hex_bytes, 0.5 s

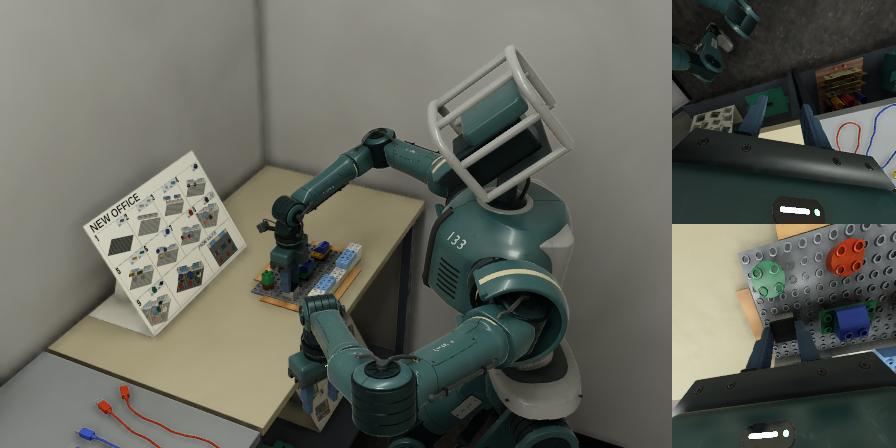R -104 1064 1446, 0 100 1, 42 -1 91, 31. L -21 996 985, -1 100 0, -81 0 -59, 46. Base. Camera 1103, 0 52 85, 100 -1 0

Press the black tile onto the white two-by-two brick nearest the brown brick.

8017FF7CC7FE7F380295080080080080080080094C800800800
